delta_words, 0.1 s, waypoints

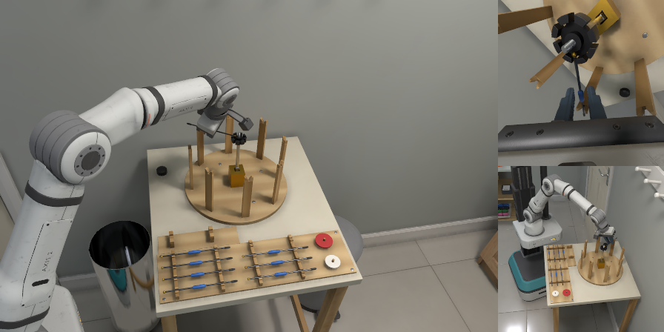R -52 716 897, -9 89 45, -44 37 -82, 20. Camera 880, 4 69 73, 100 -6 0

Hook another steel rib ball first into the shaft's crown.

R right 2 up 12 near 5 tipleft 1
